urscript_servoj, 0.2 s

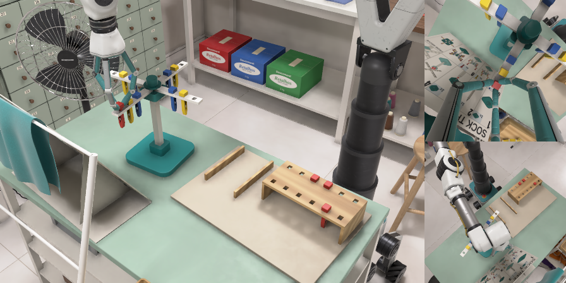R joints 99 19 -133 16 -49 88 67, 754 -311 273, 0 0 -100, -28 96 0, 15, tips 0 -11 199, 13 8 199, -13 8 199. Torso joints 512. Base. Camera 1234 598 907, -52 -60 -61, -74 67 -2
servoj([1.7317, 0.3334, -2.3195, 0.2828, -0.8624, 1.5353, 1.1675])
rq_move(233)
set_thumb([0.000, -0.011, 0.199])
set_index([0.013, 0.008, 0.199])
set_middle([-0.013, 0.008, 0.199])
set_torso([0.512])
set_base([0.000, 0.000, 0.0000])

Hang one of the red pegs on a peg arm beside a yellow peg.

servoj([1.7202, 0.3443, -2.2657, 0.2981, -0.9154, 1.5234, 1.1798])
rq_move(255)
set_thumb([0.000, -0.005, 0.198])
set_index([-0.001, 0.003, 0.194])
set_middle([-0.001, 0.004, 0.195])
